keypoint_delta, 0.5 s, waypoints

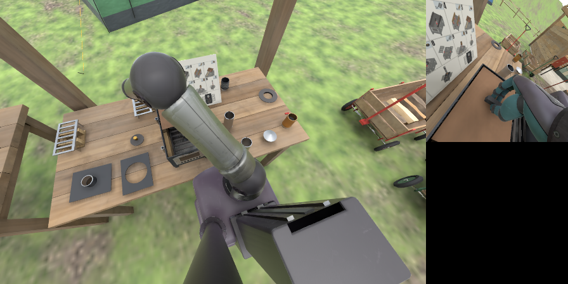R -191 601 470, 4 100 1, 95 -4 31, 7, tips 15 35 124, 24 57 125, 6 57 125, -10 43 56, -22 42 51. Base. Camera 801, 0 90 44, 100 0 0

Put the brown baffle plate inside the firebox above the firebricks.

R501516503505499500491501496t501512496i499495498m499494497r500500500l501500500 B500500500
